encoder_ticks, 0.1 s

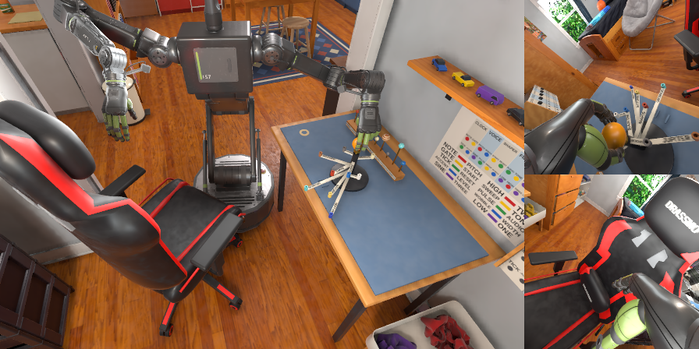R joints -1 120 8 136 83 -50 61, 380 -289 989, 0 0 -100, 100 0 0, 96, tips 15 -12 123, 21 106 124, 4 106 125, -13 107 122, -28 104 102. L joints -8 62 37 101 73 -83 -14, 395 529 899, 1 2 -100, -99 15 -1, 43, tips 15 -17 124, 24 -75 125, 6 -76 125, -10 -43 56, -22 -42 51. Torso joints 338. Base. Camera 1181 142 1604, -67 2 -74, 4 100 -1
2041,3416,2143,3598,2996,1476,2744,96,15,-12,123,21,106,124,4,106,125,-13,107,122,-28,104,102,1958,2755,2465,3195,2878,1106,1883,43,15,-17,124,24,-75,125,6,-76,125,-10,-43,56,-22,-42,51,338,0,0,2048

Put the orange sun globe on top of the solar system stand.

2042,3416,2142,3598,2996,1476,2744,96,15,-12,123,21,106,124,4,106,125,-13,107,122,-28,104,102,1959,2754,2461,3190,2877,1111,1880,28,17,-39,119,23,-63,123,6,-65,123,-10,-43,56,-21,-41,51,338,0,0,2048
